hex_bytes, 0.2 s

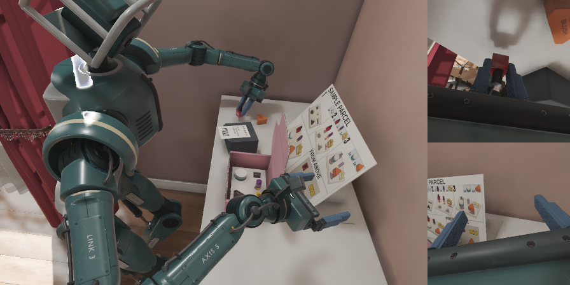R 274 495 416, 92 17 37, 37 0 -93, 110. L 159 711 1067, -42 87 -27, 53 -1 -85, 25. Base. Camera 764, 3 65 76, 100 -5 0

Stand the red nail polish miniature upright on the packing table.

80080080080080080000083A800869800800800DC8800800800
